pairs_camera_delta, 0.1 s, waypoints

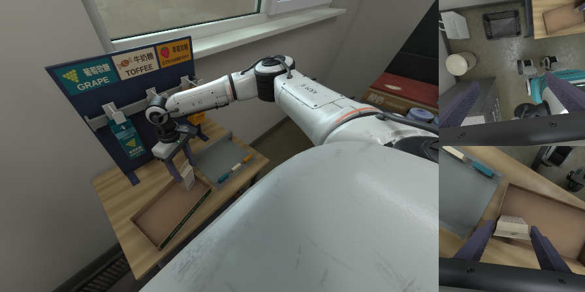R -129 93 615, 13 72 68, -44 65 -61, 72. L -324 91 -94, 0 68 73, 72 -50 47, 128. Base. Head -44 47. Camera 620, 0 -69 -73

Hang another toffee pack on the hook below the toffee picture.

R: position x=+0 y=+0 z=+0 grip=-4 | L: position x=+0 y=-1 z=+1 | base forward=+0 left=+0 turn_left=+0.0 | head pan=+0.0 tilt=-0.4
